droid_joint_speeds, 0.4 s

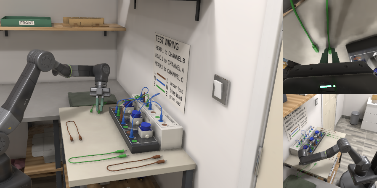R joints 0 47 53 -16 101 144, 612 -118 20, -36 -27 -89, 60 -80 0, 12. Torso joints 258. Base. Camera -481 -1269 636, 75 59 -31, 63 -78 4

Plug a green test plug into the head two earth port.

[0.16, -0.36, 0.07, 0.28, -0.17, -0.14, 1.00, 0.000, 0.000, 0.000, 0.000]
